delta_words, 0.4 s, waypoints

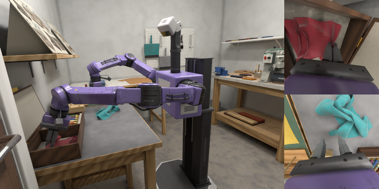R -315 286 1020, 0 100 0, 43 0 -90, 42. L -394 336 564, -37 92 -12, -88 -39 -28, 7. Base. Camera 376, -1 26 97, 100 5 0

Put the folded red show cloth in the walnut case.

R left 2 down 2 away 1 cw 3 L left 22 down 8 near 7 open 31 B500500500
